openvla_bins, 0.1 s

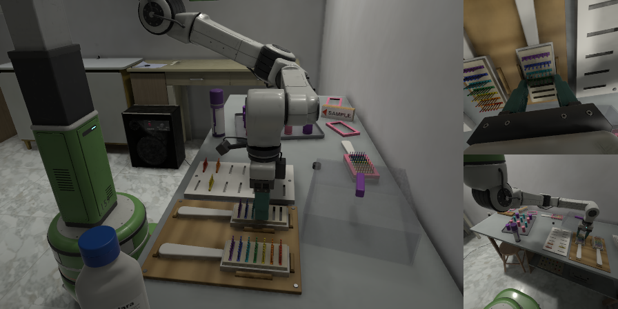R 69 113 700, 3 90 44, 15 -44 88, 54. Base. Camera 1314, -3 -89 -45

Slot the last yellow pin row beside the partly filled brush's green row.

128 125 126 128 128 128 146 128 128 128
